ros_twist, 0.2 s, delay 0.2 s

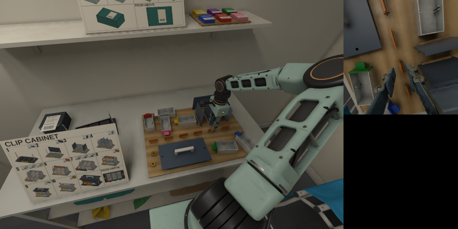R 467 -222 80, 0 -1 -100, 100 1 0, 30. Base. Head -12 47. Camera -2 118 740, 66 -14 -73, -21 -98 0

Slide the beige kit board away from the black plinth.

twist: {linear: {x: 0.009, y: 0.002, z: -0.056}, angular: {x: 0.00, y: 0.00, z: -0.02}}
gripper: {position: 0.030}
cmd_vel: {linear: {x: 0.000, y: 0.000}, angular: {z: 0.00}}
head: {pan: 0.00, tilt: 0.00}
